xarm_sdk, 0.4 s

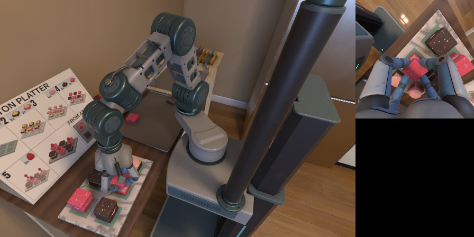R 292 239 80, 0 0 -100, 100 5 0, 43, tips 0 -30 157, 31 0 157, 0 32 157, -32 0 157. Base. Camera 19 500 645, 24 -72 -66, -93 -36 5
arm.set_servo_cartesian([292.1, 238.9, 80.1, 179.9, 0.0, 93.0])
arm.set_gripper_position(229)
arm.move_thumb(0.0, -30.1, 156.9)
arm.move_index(31.2, 0.0, 156.7)
arm.move_middle(0.0, 32.1, 157.2)
arm.move_ring(-31.5, 0.0, 157.1)
base.move(0.0, 0.0, 0.0)

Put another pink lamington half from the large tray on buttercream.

arm.set_servo_cartesian([291.7, 239.3, 68.2, 179.9, 0.0, 92.9])
arm.set_gripper_position(253)
arm.move_thumb(0.0, -33.4, 157.0)
arm.move_index(34.6, 0.0, 157.0)
arm.move_middle(0.0, 35.2, 157.2)
arm.move_ring(-34.8, 0.0, 157.2)
base.move(0.1, 0.0, 0.0)
